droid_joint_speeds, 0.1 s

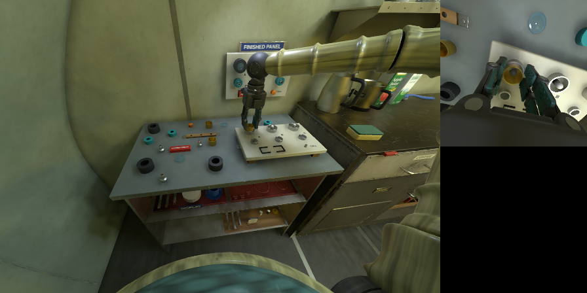R joints 137 44 50 108 -60 -78 49, 686 -225 91, 0 1 -100, 1 -100 -1, 38. Torso joints 400. Base. Head -8 40. Camera 134 -12 438, 76 -11 -64, -14 -99 0

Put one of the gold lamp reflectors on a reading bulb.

[-0.06, 0.02, 0.05, 0.01, -0.05, -0.01, 0.03, 0.69, -0.003, 0.000, 0.000, 0.00, 0.00, 0.00]
